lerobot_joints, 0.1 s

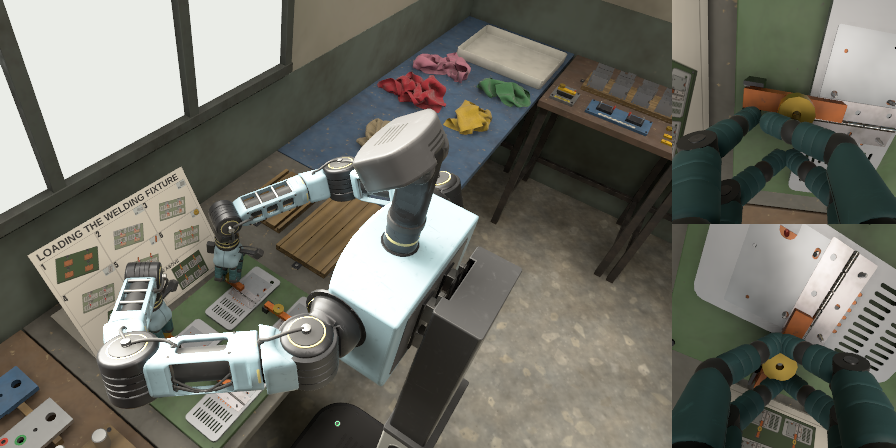R joints 67 11 -87 72 -111 82 124, 491 -6 33, -1 -1 -100, -46 89 -1, 0, tips 19 -5 130, 19 2 129, -19 6 130, -19 -6 131. L joints 82 45 -107 90 -98 69 -125, 499 242 35, 1 3 -100, -99 -14 -2, 0, tips 19 -10 123, 19 -26 136, -19 -4 130, -19 7 131. Torso joints 768. Base. Camera -150 628 1139, 34 -62 -70, -82 -56 10
{"right_j1.pos": 67.3, "right_j2.pos": 11.3, "right_j3.pos": -87.3, "right_j4.pos": 72.0, "right_j5.pos": -110.7, "right_j6.pos": 81.8, "right_j7.pos": 124.4, "right_grip.pos": 0, "right_thumb_x.pos": 19.4, "right_thumb_y.pos": -5.5, "right_thumb_z.pos": 130.0, "right_index_x.pos": 18.6, "right_index_y.pos": 1.7, "right_index_z.pos": 129.1, "right_middle_x.pos": -18.6, "right_middle_y.pos": 5.6, "right_middle_z.pos": 129.8, "right_ring_x.pos": -18.6, "right_ring_y.pos": -6.2, "right_ring_z.pos": 130.8, "left_j1.pos": 82.1, "left_j2.pos": 45.0, "left_j3.pos": -106.8, "left_j4.pos": 89.6, "left_j5.pos": -98.1, "left_j6.pos": 68.6, "left_j7.pos": -124.6, "left_grip.pos": 0, "left_thumb_x.pos": 19.3, "left_thumb_y.pos": -9.6, "left_thumb_z.pos": 122.7, "left_index_x.pos": 18.6, "left_index_y.pos": -25.8, "left_index_z.pos": 135.7, "left_middle_x.pos": -18.6, "left_middle_y.pos": -3.9, "left_middle_z.pos": 129.7, "left_ring_x.pos": -18.6, "left_ring_y.pos": 7.1, "left_ring_z.pos": 130.7, "t1.pos": 767.5, "forward.pos": 0.0, "left.pos": 0.0, "turn_left.pos": 0.0}

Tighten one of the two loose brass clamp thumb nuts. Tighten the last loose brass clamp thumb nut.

{"right_j1.pos": 66.3, "right_j2.pos": 12.9, "right_j3.pos": -85.4, "right_j4.pos": 73.9, "right_j5.pos": -111.8, "right_j6.pos": 82.5, "right_j7.pos": 142.2, "right_grip.pos": 0, "right_thumb_x.pos": 18.9, "right_thumb_y.pos": 0.4, "right_thumb_z.pos": 127.3, "right_index_x.pos": 18.6, "right_index_y.pos": -5.5, "right_index_z.pos": 124.8, "right_middle_x.pos": -18.6, "right_middle_y.pos": -4.3, "right_middle_z.pos": 124.8, "right_ring_x.pos": -18.6, "right_ring_y.pos": 5.8, "right_ring_z.pos": 124.8, "left_j1.pos": 83.3, "left_j2.pos": 43.9, "left_j3.pos": -107.9, "left_j4.pos": 90.7, "left_j5.pos": -97.5, "left_j6.pos": 68.1, "left_j7.pos": -143.5, "left_grip.pos": 0, "left_thumb_x.pos": 18.3, "left_thumb_y.pos": -1.7, "left_thumb_z.pos": 127.3, "left_index_x.pos": 18.6, "left_index_y.pos": 7.7, "left_index_z.pos": 124.1, "left_middle_x.pos": -18.6, "left_middle_y.pos": 5.9, "left_middle_z.pos": 125.0, "left_ring_x.pos": -18.6, "left_ring_y.pos": -5.4, "left_ring_z.pos": 124.5, "t1.pos": 765.7, "forward.pos": 0.0, "left.pos": 0.2, "turn_left.pos": 0.0}
